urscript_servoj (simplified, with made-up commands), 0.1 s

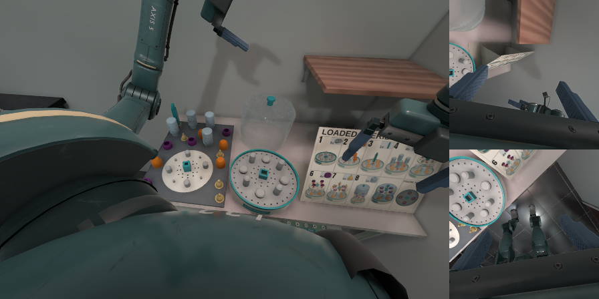R joints 106 34 -87 107 -74 97 -105, 403 -103 357, 0 0 -100, 0 -100 0, 110. L joints 66 46 -9 102 -89 94 68, 495 245 534, 53 -68 -50, 11 -53 84, 110. Torso joints 491. Base. Head 36 49. Camera 92 46 596, 53 39 -75, 59 -80 0
right: servoj([1.8481, 0.5896, -1.5150, 1.8737, -1.2849, 1.6989, -1.8324])
right: rq_move(0)
left: servoj([1.1446, 0.8019, -0.1650, 1.7755, -1.5517, 1.6442, 1.1915])
left: rq_move(0)
set_torso([0.491])
set_base([0.000, 0.000, 0.0000])
set_head([0.6357, 0.8495])

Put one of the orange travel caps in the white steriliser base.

right: servoj([1.8475, 0.5895, -1.5156, 1.8741, -1.2859, 1.6981, -1.8320])
left: servoj([1.1547, 0.9245, -0.3269, 1.7988, -1.5765, 1.6598, 1.1370])
set_torso([0.492])
